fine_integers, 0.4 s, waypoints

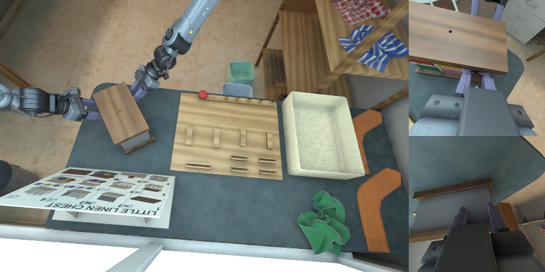R 137 -138 98, -8 61 -79, -99 -13 0, 50. L 118 7 103, 10 -76 -64, -99 -13 0, 28. Base. Camera 637 55 796, -32 21 -92, 39 92 7
13669,-13821,9824,-19726,17308,6817,5001,11842,727,10262,18248,-16003,8607,2845,0,0,0

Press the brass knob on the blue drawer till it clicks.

13665,-13816,9824,-19725,17308,6817,5001,11307,3111,9384,18252,-16005,8604,2845,-7,8,0
